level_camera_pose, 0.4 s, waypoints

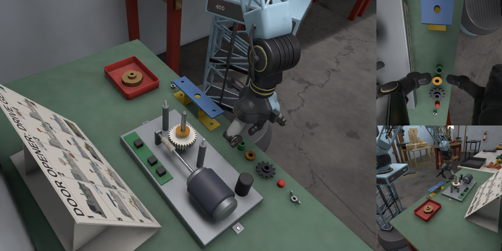R 201 622 515, 0 100 0, 79 0 61, 31, tips 0 -29 158, 30 122 159, 0 26 160, -30 124 157. Camera 676, 5 75 66, 100 -7 0
R550656379500600500579500561031t500500500i500500500m500500500r500500500

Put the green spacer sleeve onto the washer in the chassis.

R551656378500600500579500561031t500501500i500503497r500501499
